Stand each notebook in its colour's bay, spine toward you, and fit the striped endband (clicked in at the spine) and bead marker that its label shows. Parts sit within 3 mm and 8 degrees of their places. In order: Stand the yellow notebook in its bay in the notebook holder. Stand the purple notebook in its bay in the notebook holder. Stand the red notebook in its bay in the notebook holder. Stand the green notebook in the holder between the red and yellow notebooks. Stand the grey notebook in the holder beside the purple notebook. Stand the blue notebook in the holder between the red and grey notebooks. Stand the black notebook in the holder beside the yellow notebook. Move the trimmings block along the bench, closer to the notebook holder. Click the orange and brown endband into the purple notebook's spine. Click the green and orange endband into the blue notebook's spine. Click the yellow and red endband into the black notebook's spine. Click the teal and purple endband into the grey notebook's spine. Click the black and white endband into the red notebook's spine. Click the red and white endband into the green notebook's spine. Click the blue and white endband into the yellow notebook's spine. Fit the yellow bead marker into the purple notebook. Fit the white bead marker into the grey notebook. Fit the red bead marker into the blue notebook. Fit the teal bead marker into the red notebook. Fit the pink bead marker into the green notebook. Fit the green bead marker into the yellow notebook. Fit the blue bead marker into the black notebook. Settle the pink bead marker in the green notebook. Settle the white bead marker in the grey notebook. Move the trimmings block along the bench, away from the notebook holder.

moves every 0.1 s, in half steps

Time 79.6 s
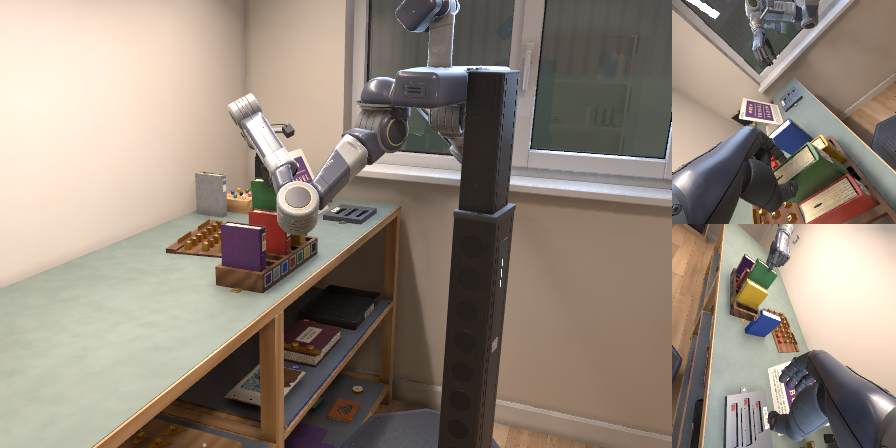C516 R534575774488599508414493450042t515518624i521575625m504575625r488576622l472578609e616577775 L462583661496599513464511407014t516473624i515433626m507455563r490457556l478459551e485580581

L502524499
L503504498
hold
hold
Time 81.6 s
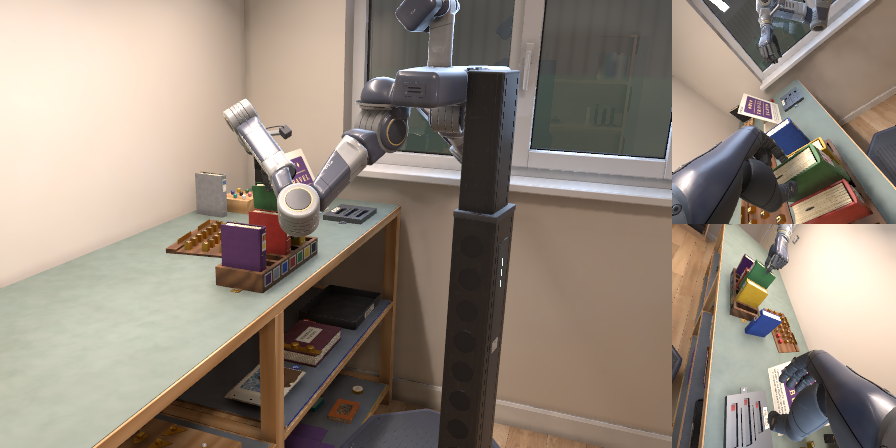C516 R534575774488599508414493450042t515518624i521575625m504575625r488576622l472578609e616577775 L462584661505599511469512406014t515473624i516433626m507455563r490457556l478459551e485581582

hold
hold
hold
hold
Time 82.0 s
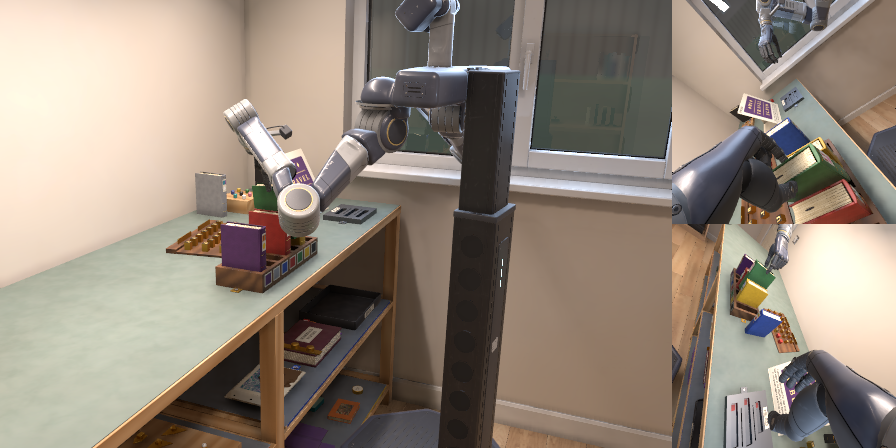C516 R534575774488599508414493450042t515518624i521575625m504575625r488576622l472578609e616577775 L462584661505599511469512406014t515473624i516433626m507455563r490457556l478459551e485581582

hold
L499508498502500499500
L499518498503502498500
L499520498
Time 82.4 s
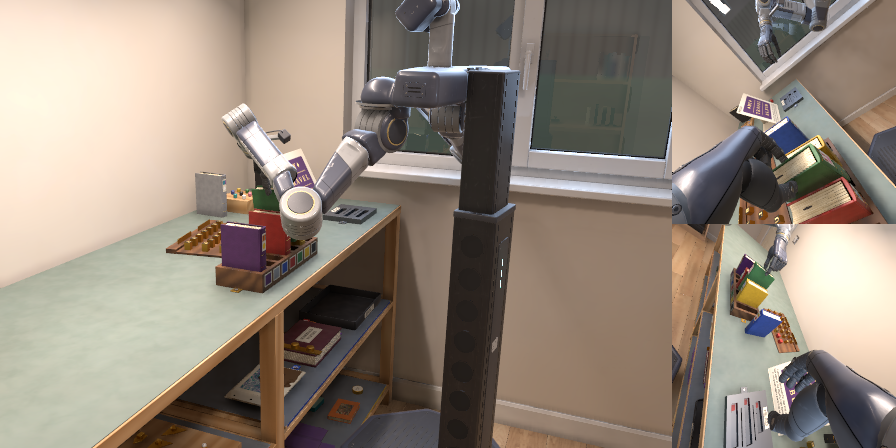C516 R534575774488599508414493450042t515518624i521575625m504575625r488576622l472578609e616577775 L462587661506599513469514406014t515473624i516433626m507455563r490457556l478459551e487583582

L502514499
L502510499
L502506499
L500502496
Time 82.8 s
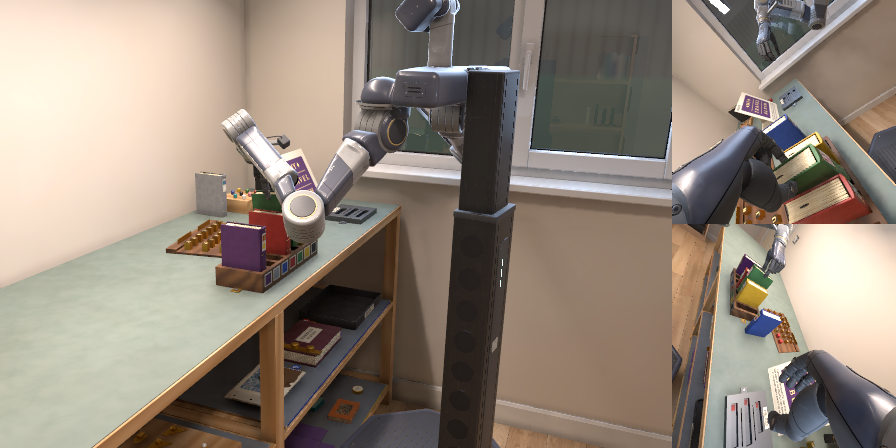C516 R534575774488599508414493450042t515518624i521575625m504575625r488576622l472578609e616577775 L462590661506599513469514406014t515473624i516433626m507455563r490457556l478459551e488585582

L497500495
L494500494
L492500495
L494500499
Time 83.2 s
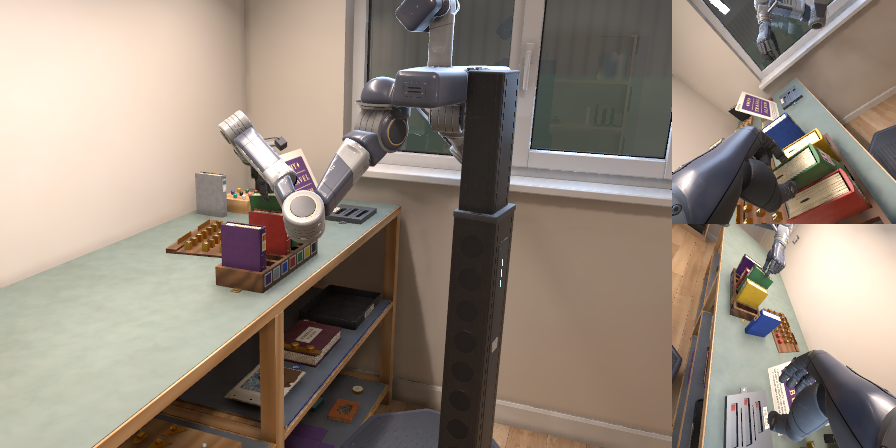C516 R534575774488599508414493450042t515518624i521575625m504575625r488576622l472578609e616577775 L460591661506599513469514406014t515473624i516433626m507455563r490457556l478459551e488585582

L497504502
L500508504499500503500
L505510504498500504500
L515510505495500508500e506502494
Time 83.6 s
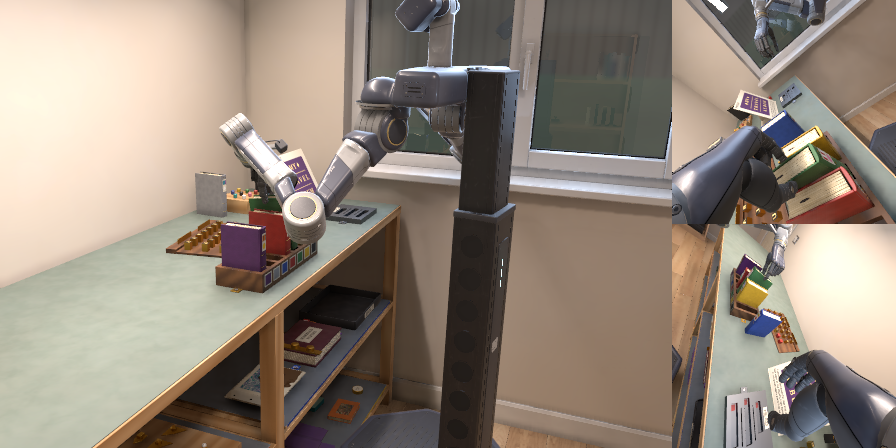C516 R534575774488599508414493450042t515518624i521575625m504575625r488576622l472578609e616577775 L460593662504599512468512406014t515473624i516433626m507455563r490457556l478459551e488586583

L526512507494500513500e510504494
L529514508493500516500e513508494
L528518506492500514500
L517518504496500509500
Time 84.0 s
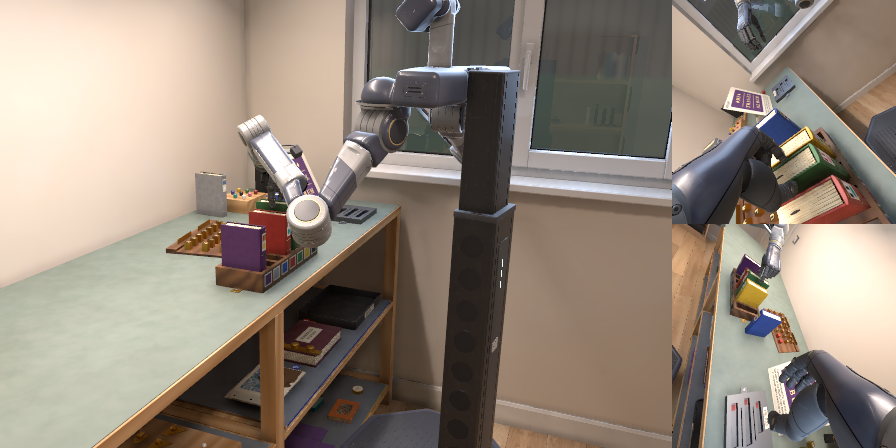C516 R534575774488599508414493450042t515518624i521575625m504575625r488576622l472578609e616577775 L465597663494600507467504406014t515473624i516433626m507455563r490457556l478459551e491587582

L507518500
L502514499t506468487i505532486
L502510499
hold
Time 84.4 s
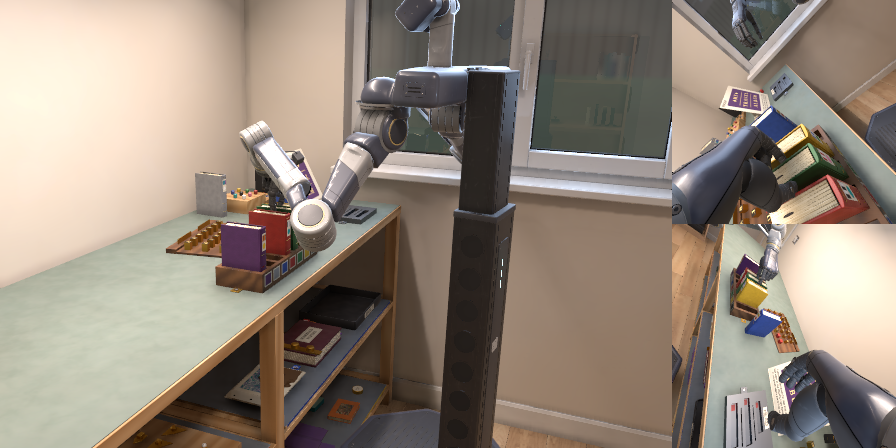C516 R534575774488599508414493450042t515518624i521575625m504575625r488576622l472578609e616577775 L465601664493600507467504406014t515473624i515433626m507455563r490457556l478459551e494589582

hold
hold
L502498499t503483495i503517495
Lt499500500i500501500
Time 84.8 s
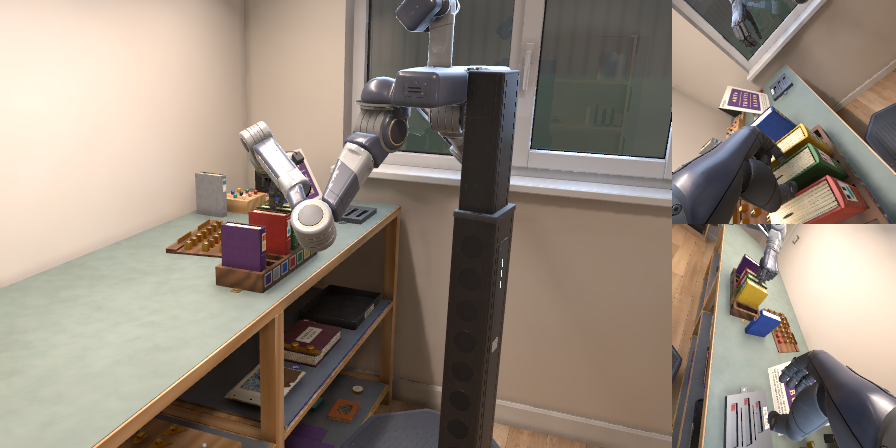C516 R534575774488599508414493450042t515518624i521575625m504575625r488576622l472578609e616577775 L465601664493600507467504406015t515473624i515432626m507455563r490457556l478459551e494590582

Lt500501500i500499500
Lt500502500i500497500
Lt501503500i500496500
hold
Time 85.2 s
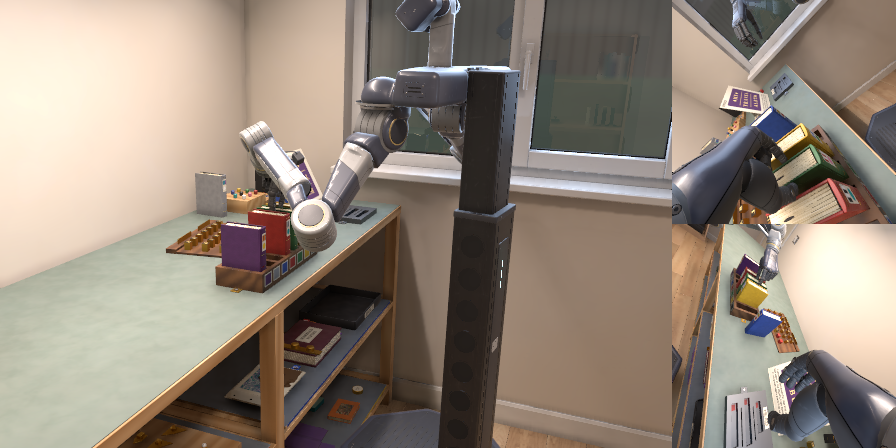C516 R534575774488599508414493450042t515518624i521575625m504575625r488576622l472578609e616577775 L465600664493600507467504406019t514476624i515429626m507455563r490457556l478459551e494590582

hold
Lt500502500i500498500
Lt500502499
hold
hold
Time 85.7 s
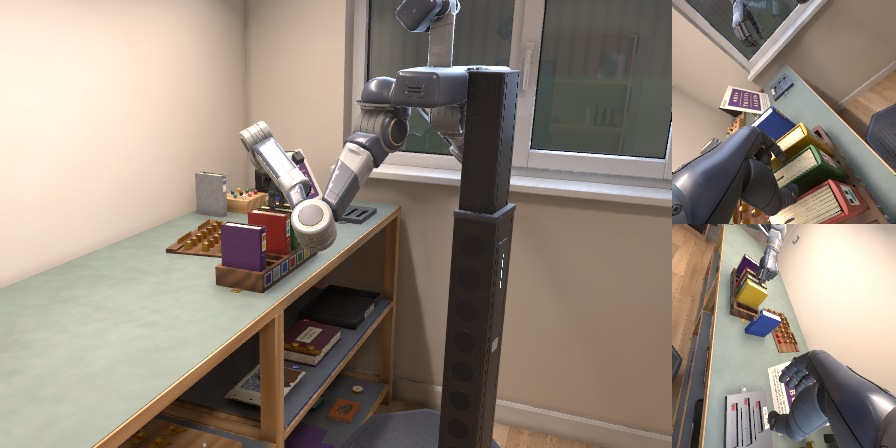C516 R534575774488599508414493450042t515518624i521575625m504575625r488576622l472578609e616577775 L465600664493600507467504406021t515478624i515427626m507455563r490457556l478459551e494590582

hold
Li500499499
hold
Lt500501501
hold
Li499499501
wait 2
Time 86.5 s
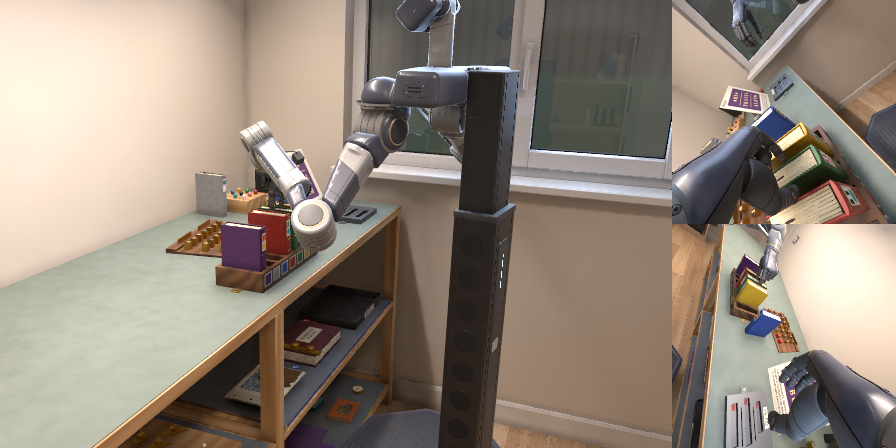C516 R534575774488599508414493450042t515518624i521575625m504575625r488576622l472578609e616577775 L465600664493600507467504406022t515479624i514427625m507455563r490457556l478459551e494590582

L501496497t500504500i500497500m500500501
L498478497499496503500t500506500i501495500m500501505r500501502l501502503
L489460493499492506500m500502507r500502506l501502505
L457468484499490510500i501499500m500502508r500502504l500501504
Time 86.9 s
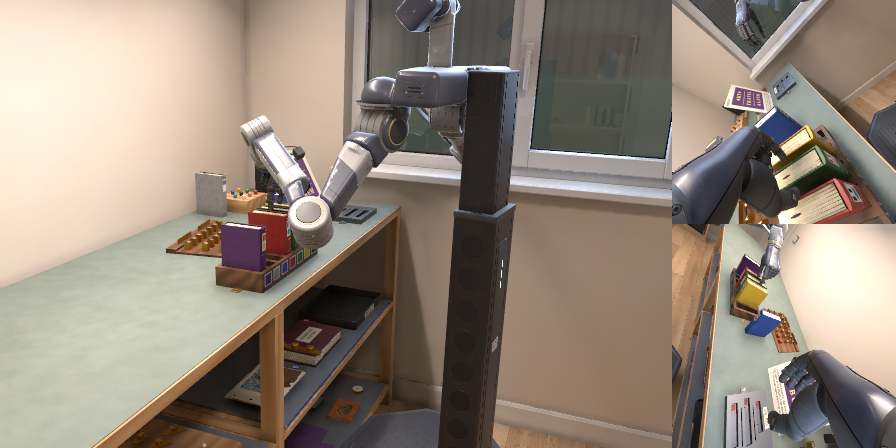C516 R534575774488599508414493450042t515518624i521575625m504575625r488576622l472578609e616577775 L464596663491599506470503405028t515483624i515423626m507456567r490458558l479460553e491587582

L423488475500488512500t500500501i500502500m499500506r500501506l500501502e485478491
L405498470501484513500t500498500m499499504r500501505l500500502e487480491
L400500468500484514500m500499503e488482496
L402500467500484514500e486482500
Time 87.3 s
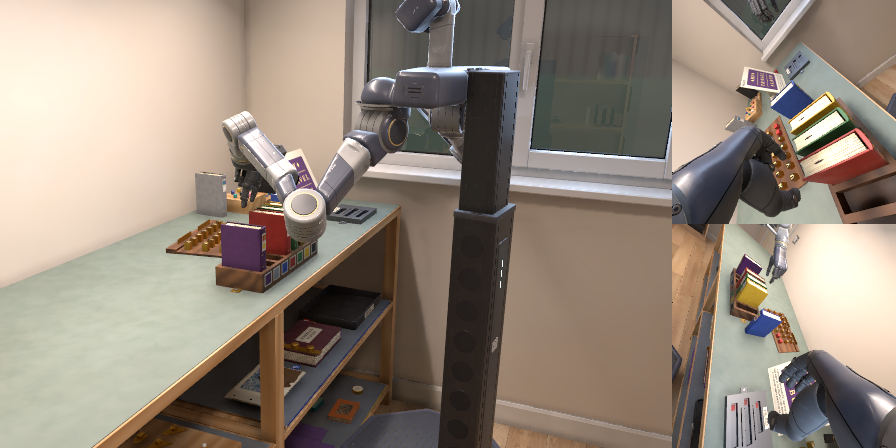C516 R534575774488599508414493450042t515518624i521575625m504575625r488576622l472578609e616577775 L444595657481598504480501402027t515482624i515424626m506456573r490460565l478461557e488583580

L403500469500484514500m500500501r500500501l501500502
L404500471500484514500r500500501
L404498471498484515500
L404500471499484517500l500500502
